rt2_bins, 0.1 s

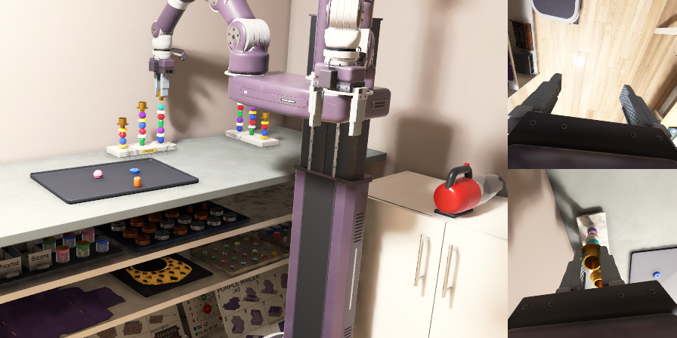R 22 -679 214, 0 1 -100, 2 100 1, 26. L 324 364 309, 0 0 -100, 0 100 0, 94. Base. Camera 1281 1111 534, -67 -69 -26, -72 69 5

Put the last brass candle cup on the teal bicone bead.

0 128 127 125 128 128 128 255 128 128 128 128 128 128 0 128 128 128
